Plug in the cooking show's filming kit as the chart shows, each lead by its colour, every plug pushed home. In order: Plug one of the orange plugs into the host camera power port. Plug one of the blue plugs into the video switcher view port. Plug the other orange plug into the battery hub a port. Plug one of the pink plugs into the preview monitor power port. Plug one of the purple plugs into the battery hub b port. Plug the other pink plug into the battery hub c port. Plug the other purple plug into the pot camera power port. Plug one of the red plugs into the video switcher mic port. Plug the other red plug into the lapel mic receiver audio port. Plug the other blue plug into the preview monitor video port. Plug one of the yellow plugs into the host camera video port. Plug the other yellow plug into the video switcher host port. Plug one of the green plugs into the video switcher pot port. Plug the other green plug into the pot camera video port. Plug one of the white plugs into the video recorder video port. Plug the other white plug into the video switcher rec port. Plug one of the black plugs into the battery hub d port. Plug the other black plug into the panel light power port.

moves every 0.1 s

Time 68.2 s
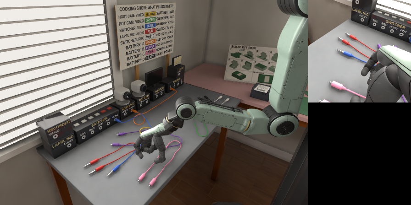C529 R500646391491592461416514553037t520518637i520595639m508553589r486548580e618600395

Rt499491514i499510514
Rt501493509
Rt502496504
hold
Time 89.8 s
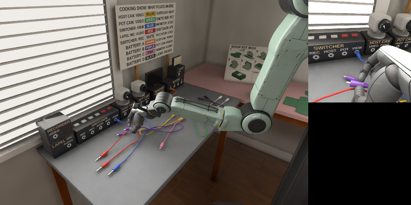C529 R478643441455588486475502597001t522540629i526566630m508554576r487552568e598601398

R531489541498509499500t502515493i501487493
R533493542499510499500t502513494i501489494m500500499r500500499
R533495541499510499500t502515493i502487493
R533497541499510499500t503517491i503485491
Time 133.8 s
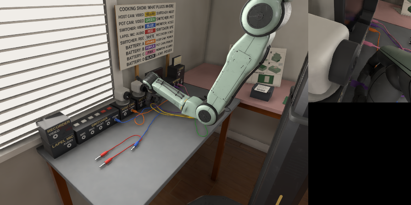C529 R500653518467593517567511573000t521542629i525567632m508554575r486552566e566611427

R495498504t504513494i503487492r500500501
R494499505t504516492i503485490
R492499506t505517491i501482488
R490498505t506520489i498479485
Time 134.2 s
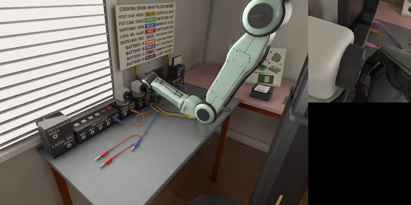C529 R499653519467593517568511573000t520542629i525567632m508554575r486552567e564611428

R493499504t507522488i503478485
Rt507524486i505477483
R498500503
R500500501
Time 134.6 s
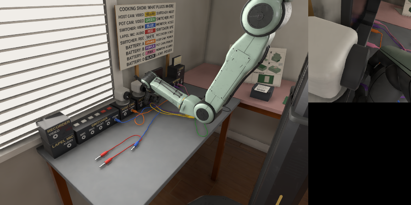C529 R498653520467593517567511573000t520542629i525567632m508554575r486552567e563610429

R500500500
hold
R500500500
hold
Rt506520489i504479486
Rt504511495i502489494
Rt499500500i500499500
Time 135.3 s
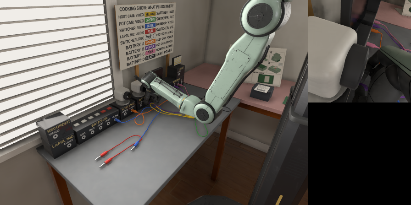C529 R498653520467593517567511573000t521542629i525567632m508554575r486552567e564610429

R499500500t500499500i500501500
R499500499
R500500499t501499500i500501500
Rt500498500i500501500
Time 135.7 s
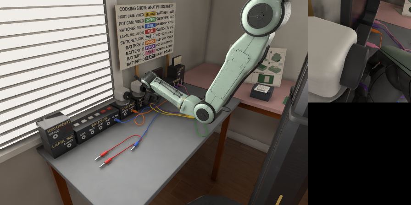C529 R498652520467593517567511573002t521541629i525569633m508554575r486552567e564610429

R501496499t500495500i499505499m500500501r500500501
R502489499t500492501i498511498m500499506r500498505
R505482496500496500500t501495499i498509498m500498509r500496508
R509477490501489500500t501499499i499504499m500499510r500497508
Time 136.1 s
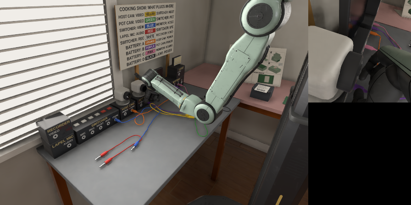C529 R499648519466593516565511575012t521534629i523578631m508552581r486550572e565611428

R510480480502482500500t501502499m499500507r500499506
R506487469502476500500m499500505r500500505
R501494462501472501500i500499500m500500503
R496499460501471501500
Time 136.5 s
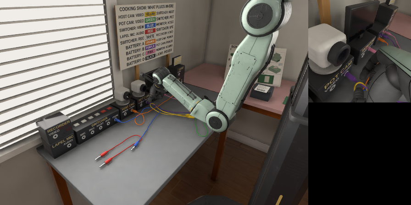C529 R502641506462592506536509593010t522536628i523578631m508552589r486549579e577615418

R494502460501471502500
R494502460501471502500
R493502459501471502500
R492502459500471503500
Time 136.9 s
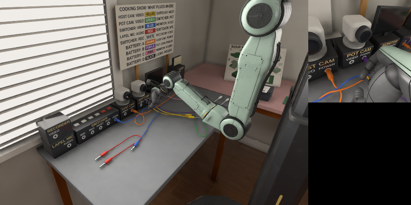C529 R499642487461592491492506599010t522536628i523577630m508552589r486549580e589616407

R491501460500472503500
R490501460500472503500
R490502459500471503500
R491502459500471503500
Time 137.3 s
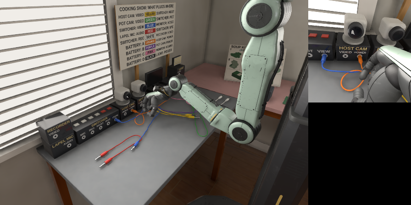C529 R495642468466591476451504587010t522536628i523577630m508552589r486549580e594615402

R491502459499471503500
R491503459499471503500
R491505462499473503500
R492506466498475503500
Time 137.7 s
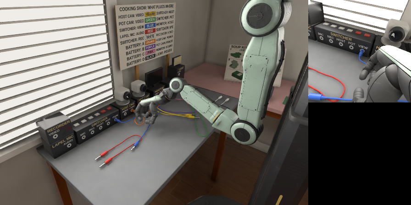C529 R492644450475590464419501558010t522536628i523577630m508552589r486549580e595615401

R493508473498480503500
R494508481498486502500
R496506489498492501500
R498503496
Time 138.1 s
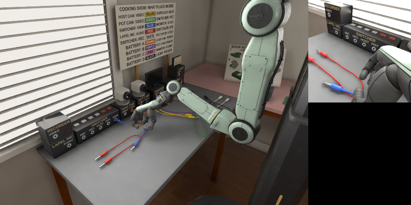C529 R490646440482588457408500538010t522536628i523577630m508552589r486549580e594615403

R500501499499499500500
hold
hold
R492499496500503499500
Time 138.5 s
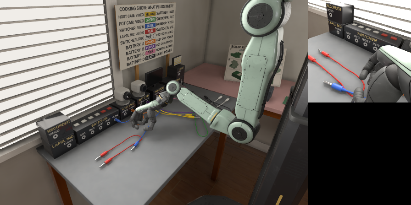C529 R490647440482588456407500537010t522536628i523577630m508552589r486549580e594615403

R482496491500506498500
R473494486500508498500
R466494482499510498500
R460496479499511499500
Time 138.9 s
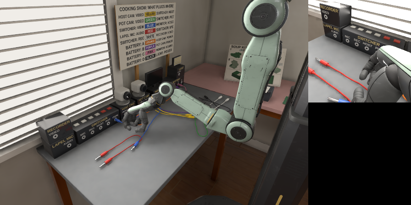C529 R478645434480588458413504548010t522536628i523577630m508552589r486549580e591616406

R457498478499512500500
R461500479499512500500
R467502481499511500500
R478505485499508500500
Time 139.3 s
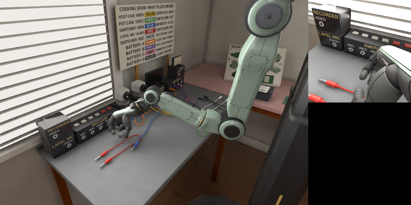C529 R461645425474588460422506563010t522536628i523577630m508552589r486549580e582616409

R488506490500506500500
R495504495
hold
hold
hold
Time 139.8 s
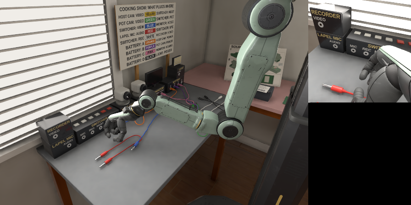C529 R458646422472588462426506567010t522536628i523577630m508552589r486549580e581615409

R496504496
R491508490500499501500
R486511485500498501500
R484515483500497500500
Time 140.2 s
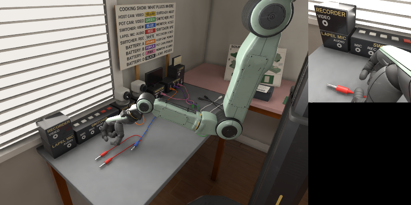C529 R454649418472588461425505566010t522536628i523577630m508552589r486549580e579615409

R487517486
R491516490500499500500
R495513494
R498510496
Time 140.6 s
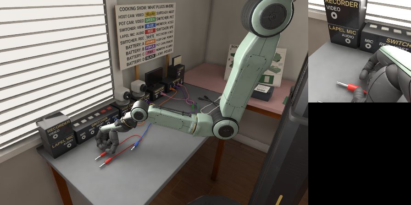C529 R449657413474588461423505564010t522536628i523577630m508552589r486549580e575615409

R499508498
R499507499
R499504499
hold
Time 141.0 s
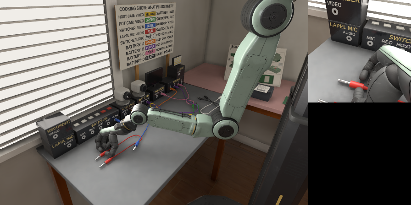C529 R449659413473588461423505564009t522536628i523577630m508552589r486549580e575615409

hold
Ri500499500
Rt500504500i500496500
hold
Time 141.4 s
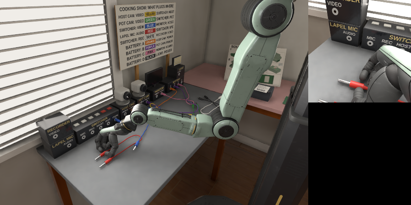C529 R449659413473588461423505564008t522537628i524576630m508552589r486549580e575615409

Ri500496500
Ri500496500
Rt500501500i500496500
Rt500501500i500496500
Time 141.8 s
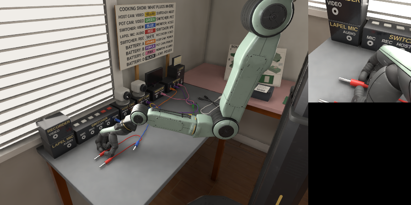C529 R449659412473588461423505564002t522540628i524571630m508552589r486549580e575615409

Rt500503500i500496501
Rt501503499i501497499
Rt502512494i502490494m500500497r500500497
Rt503519489i504483489m500500496
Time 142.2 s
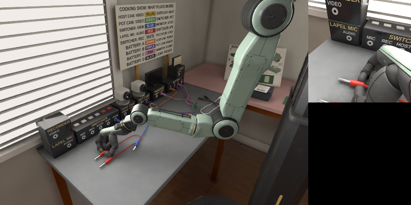C529 R449659412473588461423505564000t522541628i525569630m508552589r486549579e575615409

Rt502516491i503486491r500500496
Rt501512494i502488494m500500496r500500497
Rt501509496i502491496m500500496r500500497
Rm500500496r500500497
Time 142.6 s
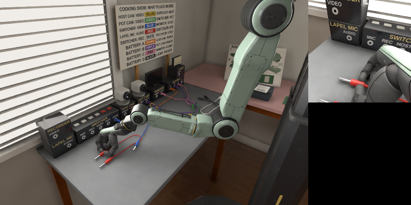C529 R449659412473588461423505564000t522542628i525568630m508552583r486549574e575615409

Rm500500496r500501497
hold
Rm500500496r500501497
hold
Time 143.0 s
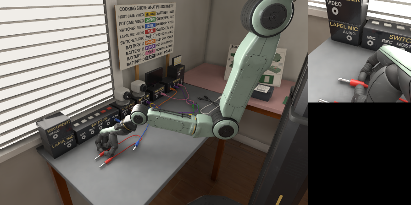C529 R449659412473588461423505564000t522542628i525568630m508552579r486550571e575615409

R500495500501501500500m500501497r500501497
R500490500501504500500
R500488500500509499500
R500487499499513498500t501510496i501490495m500501500r500501499
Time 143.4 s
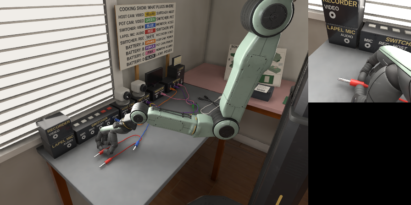C529 R449656413471589463428505569000t522542628i525568630m508553576r486551568e575615408

R500486499498518498500
R500485499497523498500t502513494i502488493
R498486500498526498500t502515493i502486492
R496486501498526498500t503517491i503484490
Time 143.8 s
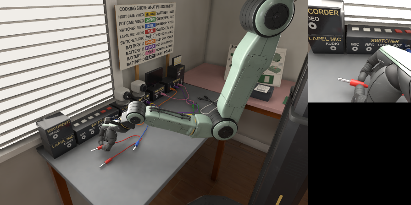C529 R448650413462588472455510589000t522543628i524568630m508554576r486552568e572614407

R493489503498526498500t503519490i504482489
R489493505498527499500t503521488i504480487
R487496506498527499500
R487499506497526499500t503522487i504478486
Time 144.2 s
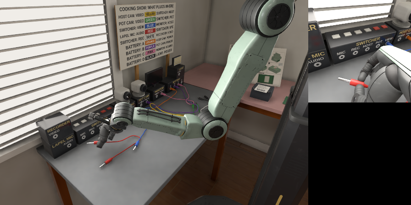C529 R444646416454588486495514599000t523543628i525568630m508554576r486552568e559611404

R488502506497526499500
R489506506498527499500
R491509505498527499500
R492511504497525499500
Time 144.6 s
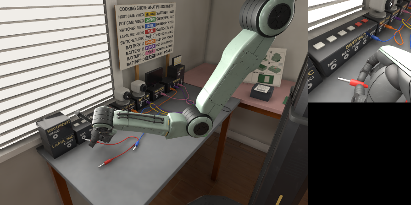C529 R439649419452588502536518592000t523543628i525568631m508554576r486552568e544605400

R493511504497523500500
R493509505498519500500
R493507506499513500500
R492505506499507500500
